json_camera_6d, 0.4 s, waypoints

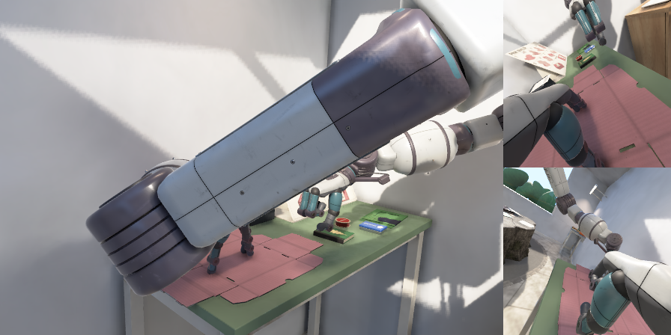R 151 157 1018, -34 94 -2, -80 -30 -51, 4, tips 24 27 134, 30 52 80, 7 50 80. L -56 237 1026, -3 97 24, -63 16 -76, 119, tips 22 10 152, 30 -130 154, 6 -132 154. Base. Camera 1267, 3 -98 -21
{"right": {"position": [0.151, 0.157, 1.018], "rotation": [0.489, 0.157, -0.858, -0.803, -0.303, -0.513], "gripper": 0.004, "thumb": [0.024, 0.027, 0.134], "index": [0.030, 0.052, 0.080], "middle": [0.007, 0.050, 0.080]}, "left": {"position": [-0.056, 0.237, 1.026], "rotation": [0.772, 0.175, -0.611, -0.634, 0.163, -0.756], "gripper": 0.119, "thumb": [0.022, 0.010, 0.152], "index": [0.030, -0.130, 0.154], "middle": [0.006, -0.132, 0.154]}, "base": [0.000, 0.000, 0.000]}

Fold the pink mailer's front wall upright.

{"right": {"position": [0.142, 0.179, 1.002], "rotation": [0.704, 0.169, -0.690, -0.626, -0.311, -0.715], "gripper": 0.004, "thumb": [0.024, 0.027, 0.134], "index": [0.030, 0.052, 0.080], "middle": [0.008, 0.050, 0.080]}, "left": {"position": [-0.056, 0.252, 1.026], "rotation": [0.772, 0.158, -0.616, -0.634, 0.111, -0.766], "gripper": 0.105, "thumb": [0.023, 0.007, 0.153], "index": [0.030, -0.130, 0.154], "middle": [0.006, -0.123, 0.157]}, "base": [0.000, 0.000, 0.000]}
